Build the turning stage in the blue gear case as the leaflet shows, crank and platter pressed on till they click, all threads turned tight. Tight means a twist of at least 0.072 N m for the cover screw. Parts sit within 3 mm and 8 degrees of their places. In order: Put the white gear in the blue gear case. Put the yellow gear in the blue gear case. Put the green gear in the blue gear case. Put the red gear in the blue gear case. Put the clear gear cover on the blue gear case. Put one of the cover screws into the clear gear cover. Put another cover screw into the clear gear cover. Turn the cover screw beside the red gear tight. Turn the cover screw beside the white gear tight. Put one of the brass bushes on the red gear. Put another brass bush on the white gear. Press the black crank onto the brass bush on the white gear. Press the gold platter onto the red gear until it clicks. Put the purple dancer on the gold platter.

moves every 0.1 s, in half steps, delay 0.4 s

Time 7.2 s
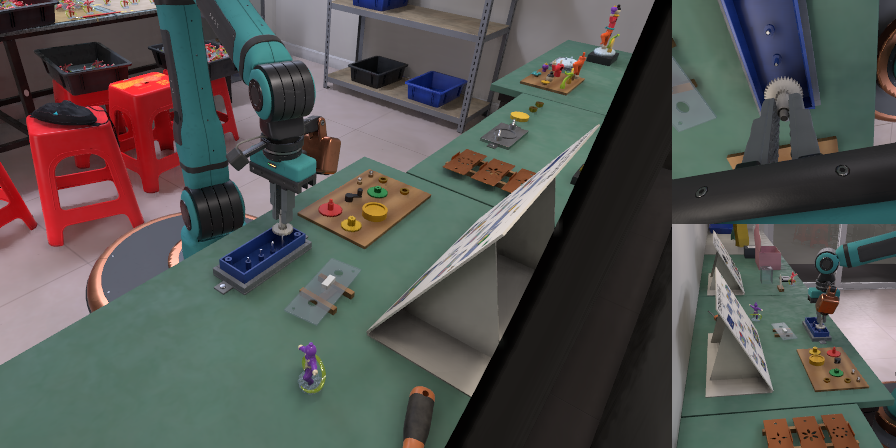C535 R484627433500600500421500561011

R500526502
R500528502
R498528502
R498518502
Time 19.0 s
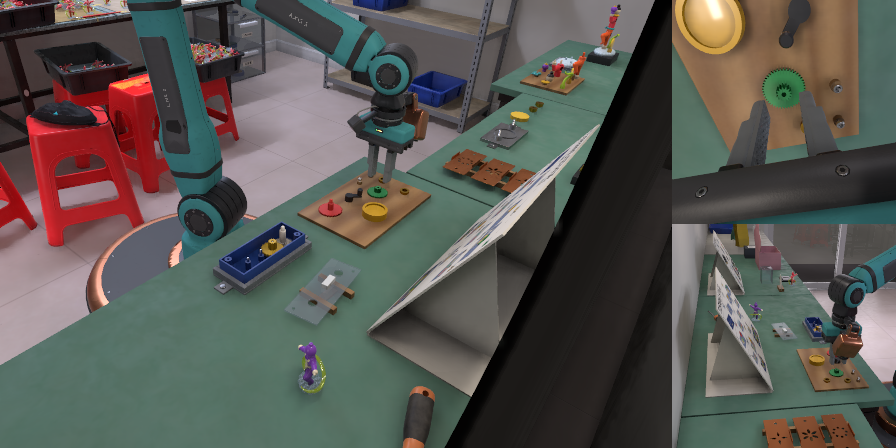C535 R531632485500600500420500561028

R498536502
R498528502
hold
hold
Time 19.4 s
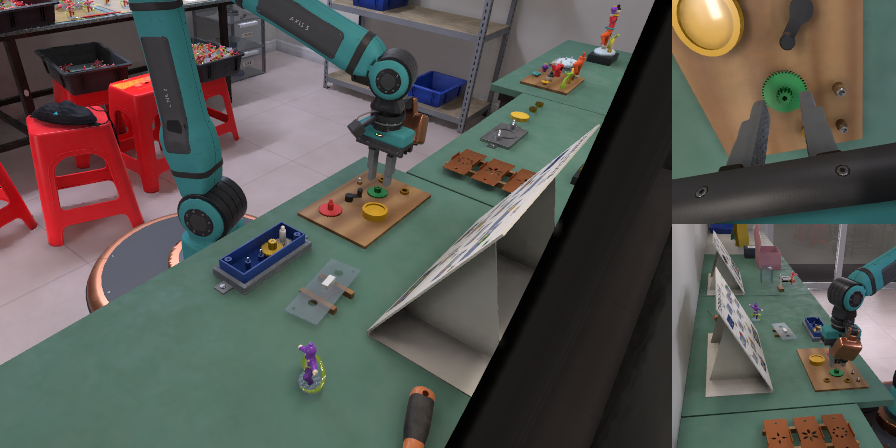C535 R532635485500600500420500561028

hold
R498498500500500500472
hold
hold
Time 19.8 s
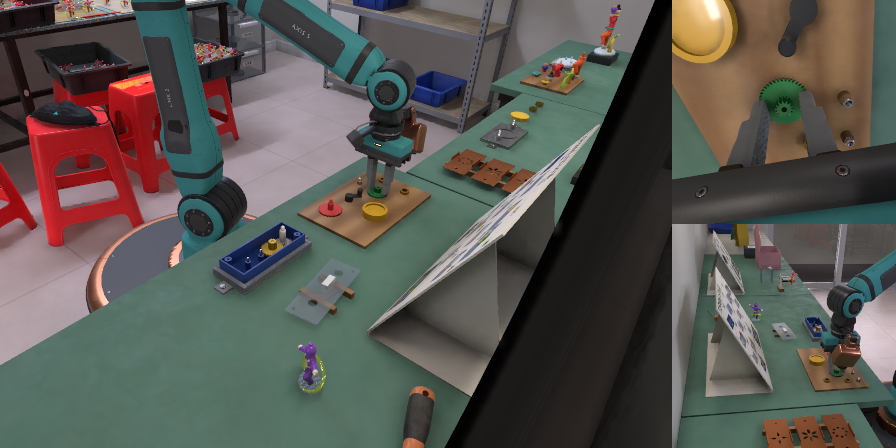C535 R532639485500600500420500561028

hold
hold
hold
R498488502
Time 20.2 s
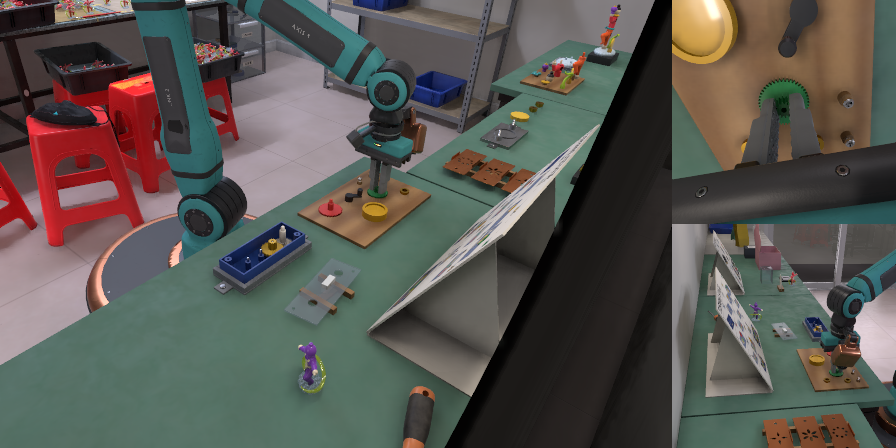C535 R531639485500600500420500561011

R498472500
R496444499
R491422492
R473414472
R452420445
R431446422
R419470407
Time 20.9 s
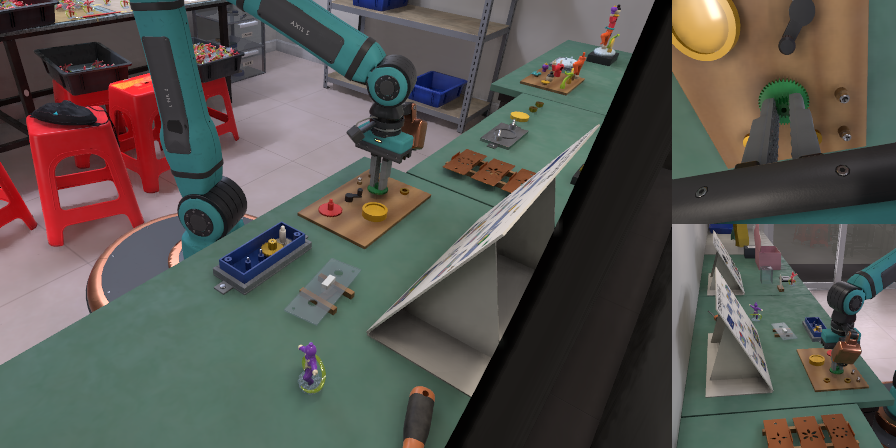C535 R531636484500600500420500561011

R411490401
R409498397
R407500397
R409500397
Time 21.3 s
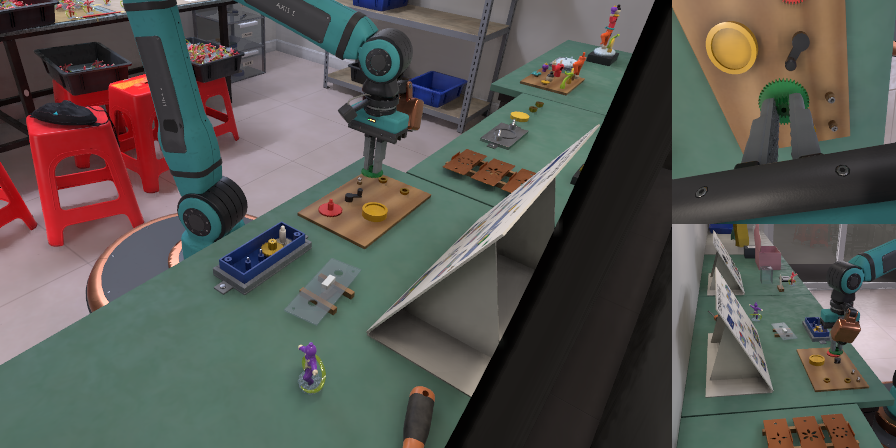C535 R525623477500600500420500560011

R407500397
R407498399
R407498399
R407500397498500502500
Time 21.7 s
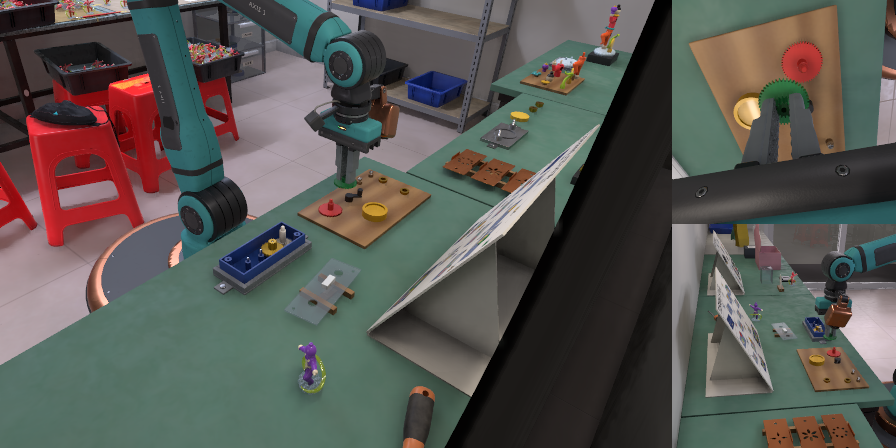C535 R510622461501600501420500561011

R407502397
R411506399
R422522414
R439540432
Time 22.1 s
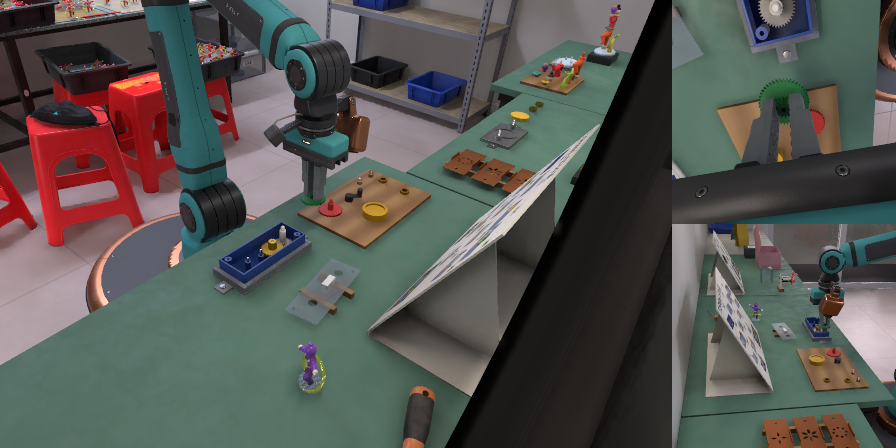C535 R495621444501600501420500560011

R460548457
R478542477
R491526492
hold
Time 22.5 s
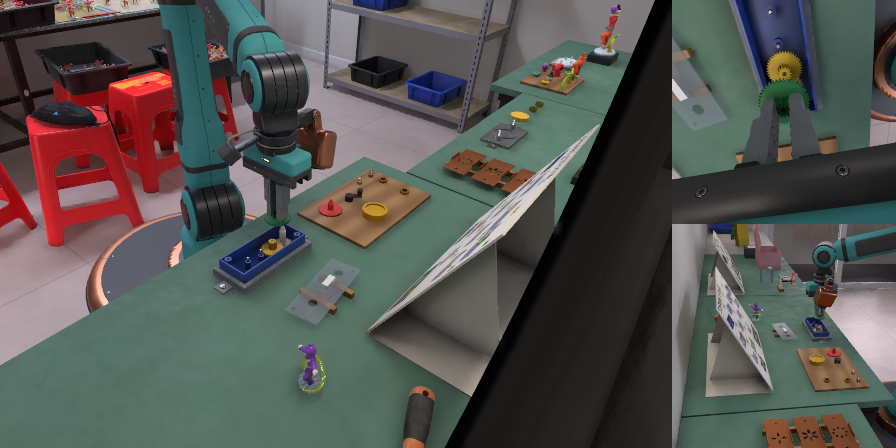C535 R481622427501600501420500560011

hold
hold
hold
R498508502
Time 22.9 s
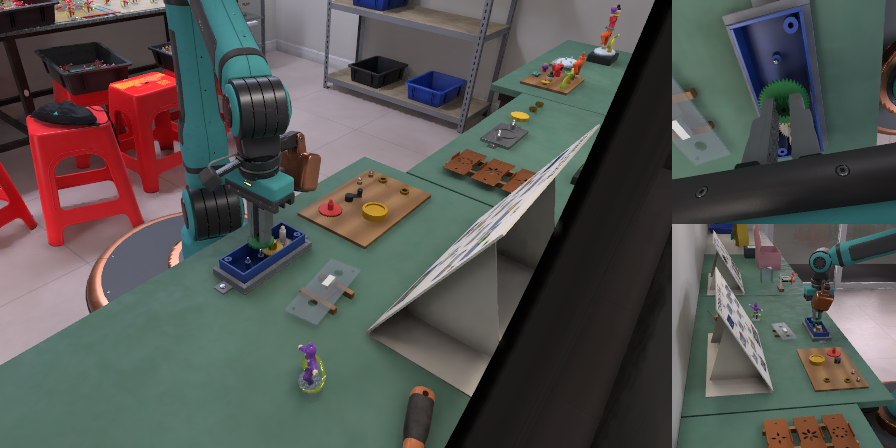C535 R476630421500600500420500560011

R498514502
R498518502
R498514502
R498514500
R500514500
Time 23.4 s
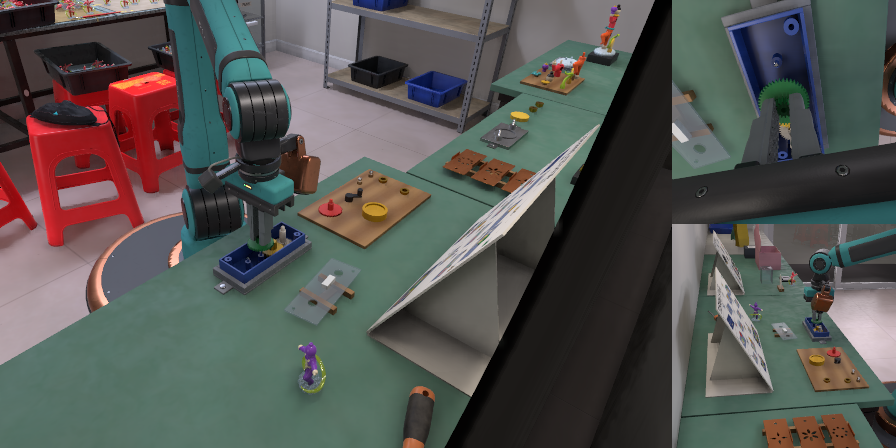C535 R476631421500600500420500560011

R500516502
R498516502
R498512502
hold
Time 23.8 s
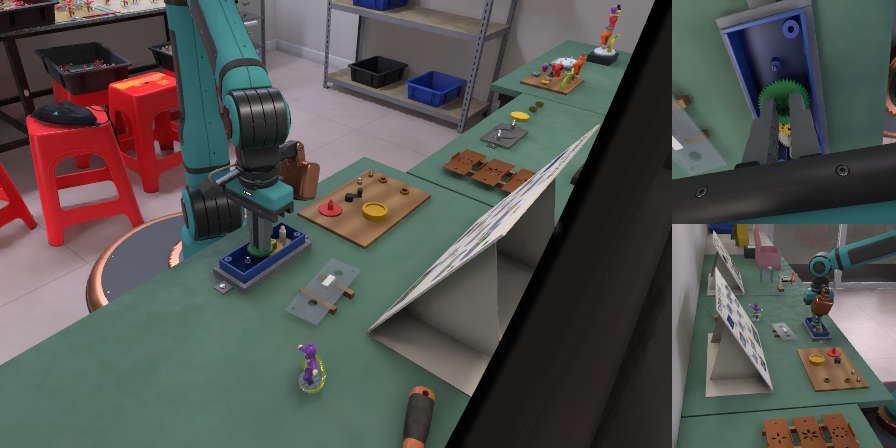C535 R475634421500600500420500560011

hold
hold
R498500502500500500510
R498500502500500500509
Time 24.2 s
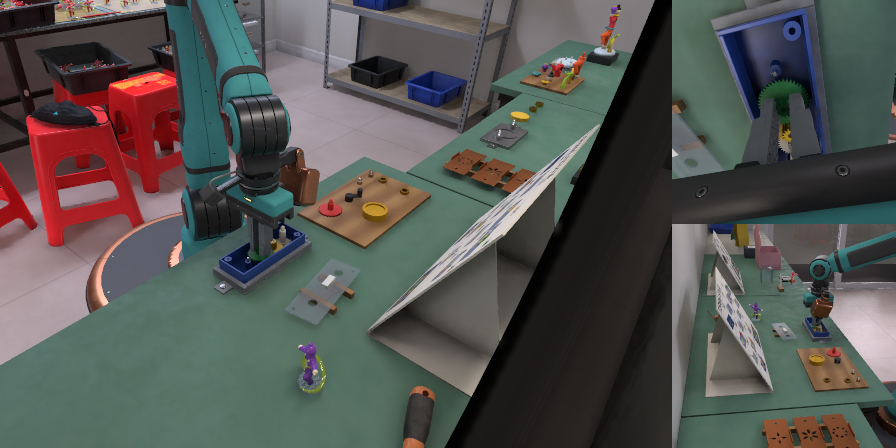C535 R476636421500600500420500560011

hold
hold
R500496500
hold
hold
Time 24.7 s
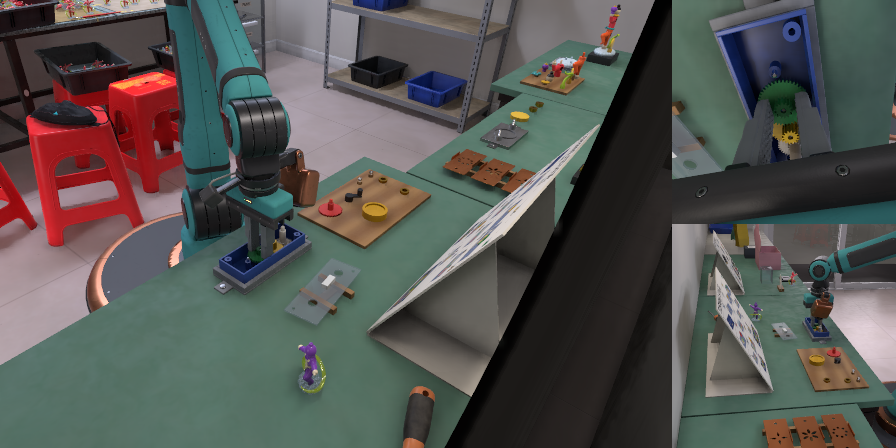C535 R475637421500600500420500561021

hold
R500488502
R499474504
R503448507
R508432518500500500505
R527436545
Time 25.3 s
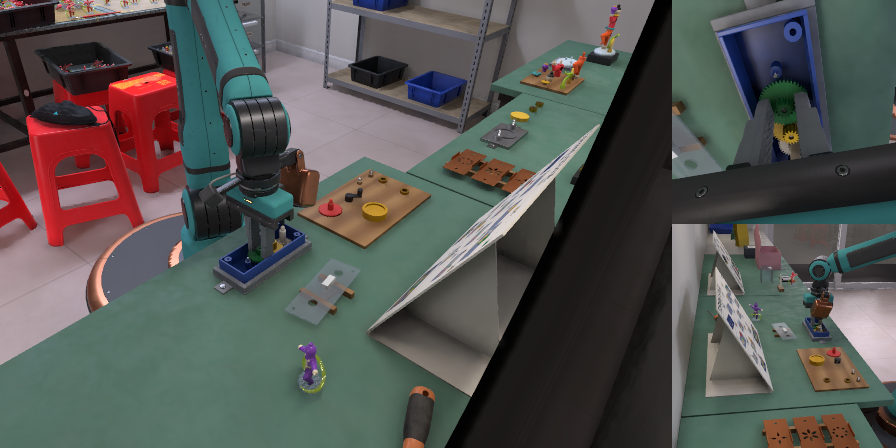C535 R476637421500600500420500560020

R548454574
R563476597
R571488607
R573496609
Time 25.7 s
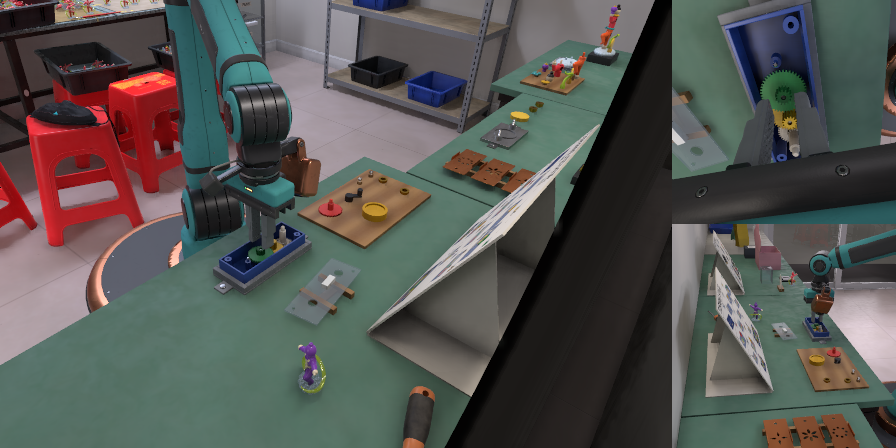C535 R476630422500600500420500560025

R573498609
R573500609
R571502609
R563514597
